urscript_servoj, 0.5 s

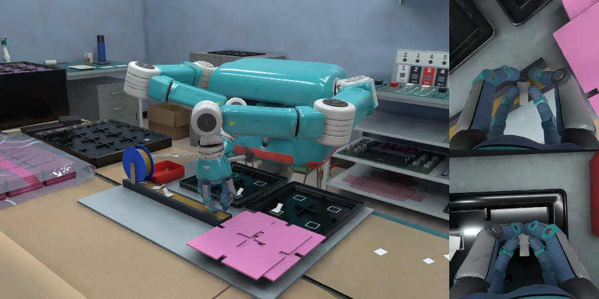R joints 101 26 -88 122 63 -96 -95, 395 -39 780, 53 -11 -84, -73 -57 -38, 12, tips 0 -8 122, 6 0 122, 0 17 123, -18 0 123. L joints 92 26 -68 65 87 -101 -33, 541 87 795, -10 10 -99, 1 99 10, 22, tips 0 17 124, 17 0 123, 0 -18 124, -17 0 124. Torso joints 274. Base. Camera 1293 535 1219, -82 -48 -31, -51 86 2
servoj([1.7595, 0.4611, -1.5279, 2.1355, 1.0919, -1.6718, -1.6530]) # right
rq_move(230) # right
set_thumb([0.000, -0.008, 0.122]) # right
set_index([0.006, 0.000, 0.122]) # right
set_middle([0.000, 0.017, 0.123]) # right
set_ring([-0.018, 0.000, 0.123]) # right
servoj([1.6008, 0.4533, -1.1845, 1.1345, 1.5250, -1.7605, -0.5742]) # left
rq_move(210) # left
set_thumb([0.000, 0.017, 0.124]) # left
set_index([0.017, 0.000, 0.123]) # left
set_middle([0.000, -0.018, 0.124]) # left
set_ring([-0.017, 0.000, 0.124]) # left
set_torso([0.274])
set_base([0.000, 0.000, 0.0000])

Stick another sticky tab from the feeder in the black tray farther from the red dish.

servoj([1.7587, 0.4622, -1.5303, 2.1356, 1.0943, -1.6685, -1.6553]) # right
rq_move(195) # right
set_thumb([0.000, -0.023, 0.123]) # right
set_index([0.023, 0.000, 0.123]) # right
set_middle([0.000, 0.020, 0.123]) # right
set_ring([-0.020, 0.000, 0.123]) # right
servoj([1.6298, 0.4757, -1.1609, 1.1553, 1.5452, -1.8018, -0.5827]) # left
rq_move(233) # left
set_thumb([0.000, 0.006, 0.124]) # left
set_index([0.007, 0.000, 0.123]) # left
set_middle([0.000, -0.017, 0.124]) # left
set_ring([-0.015, 0.000, 0.124]) # left
set_base([0.000, 0.000, -0.0003])
